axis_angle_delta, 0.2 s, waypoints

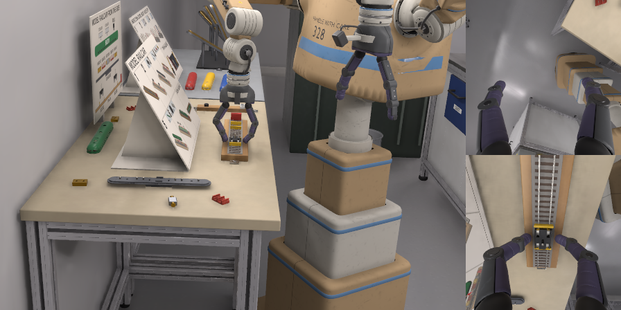R 359 -54 37, 0 0 -100, -87 50 0, 39, tips 0 -28 146, 0 28 147. L 365 438 260, 0 0 -100, 0 -100 0, 126, tips 0 75 146, 0 -74 147. Base. Camera 1142 1280 548, -47 -81 -34, -87 49 4

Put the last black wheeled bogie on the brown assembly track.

right position: 0.0 0.0 0.0; thumb: 0.0 0.0 0.0; index: 0.0 0.0 0.0
left position: 0.0 0.0 0.0; rotation: 0.71 -0.70 0.03 0.1
base: 0.0 0.0 0.0
